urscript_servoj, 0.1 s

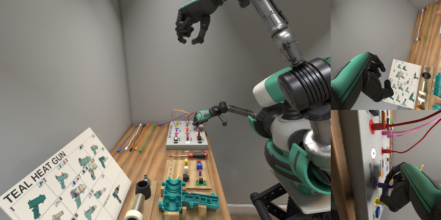R joints 136 132 -112 133 58 -51 -36, 410 -528 62, 40 -62 -68, 88 48 8, 1, tips 18 35 106, 20 57 108, 7 45 64, -10 43 57, -22 41 52. L joints 161 19 -81 45 102 -100 -14, 480 133 561, 34 20 -92, -72 68 -12, 13, tips 17 -27 107, 17 -66 107, 6 -44 75, -10 -40 66, -21 -39 59. Torso joints 177. Base. Camera 496 760 536, 9 -96 -27, -100 -8 -5
servoj([2.3739, 2.3045, -1.9474, 2.3239, 1.0060, -0.8842, -0.6289]) # right
rq_move(253) # right
set_thumb([0.018, 0.035, 0.106]) # right
set_index([0.020, 0.057, 0.108]) # right
set_middle([0.007, 0.045, 0.064]) # right
set_ring([-0.010, 0.043, 0.057]) # right
set_little([-0.022, 0.041, 0.052]) # right
servoj([2.8075, 0.3316, -1.4170, 0.7786, 1.7817, -1.7489, -0.2422]) # left
rq_move(221) # left
set_thumb([0.017, -0.027, 0.107]) # left
set_index([0.017, -0.066, 0.107]) # left
set_middle([0.006, -0.044, 0.075]) # left
set_ring([-0.010, -0.040, 0.066]) # left
set_little([-0.021, -0.039, 0.059]) # left
set_torso([0.177])
set_base([0.000, 0.000, 0.0000])

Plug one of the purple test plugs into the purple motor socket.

servoj([2.3935, 2.3219, -1.9642, 2.3303, 0.9993, -0.8911, -0.6418]) # right
rq_move(255) # right
set_thumb([0.021, 0.063, 0.087]) # right
set_index([0.024, 0.031, 0.087]) # right
set_ring([-0.010, 0.042, 0.057]) # right
servoj([2.8096, 0.3279, -1.4170, 0.7721, 1.7813, -1.7503, -0.2447]) # left
rq_move(222) # left
set_index([0.017, -0.067, 0.107]) # left
set_middle([0.006, -0.043, 0.075]) # left
set_base([0.000, 0.000, 0.0002])
